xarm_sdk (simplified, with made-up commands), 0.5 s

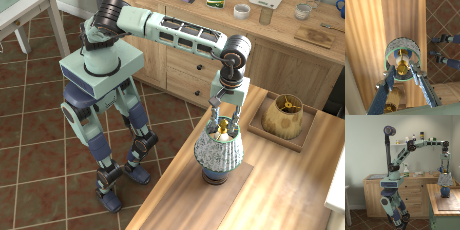R 617 0 312, 1 0 -100, -94 -34 -1, 42. Base. Camera 957 -636 1174, -43 49 -76, 75 66 0
arm.set_servo_cartesian([616.9, -0.1, 311.9, -179.5, -0.1, -70.4])
arm.set_gripper_position(257)
base.move(0.0, 0.0, 0.0)

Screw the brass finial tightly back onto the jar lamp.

arm.set_servo_cartesian([617.0, -0.2, 311.4, -179.7, -0.6, -9.2])
base.move(0.1, 0.1, 0.0)
